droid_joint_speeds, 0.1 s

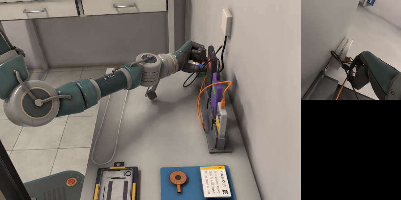R joints 15 29 -31 82 -49 -8 1, 664 -185 74, 90 -37 -22, 39 92 3, 0, tips 17 38 107, 19 51 109, 6 45 63, -11 43 56, -22 42 51. Torso joints 836. Base. Camera 253 -896 597, 22 75 -63, 94 -33 -6

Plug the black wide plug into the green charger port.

[0.04, 0.07, -0.14, 0.03, 0.13, -0.10, 0.01, 1.00, 0.000, 0.000, 0.000, 0.000, 0.000, 0.000, 0.000, 0.000, 0.000, 0.000, 0.000, 0.000, 0.000, 0.000, 0.000, 0.000, 0.000, 0.000, 0.00]
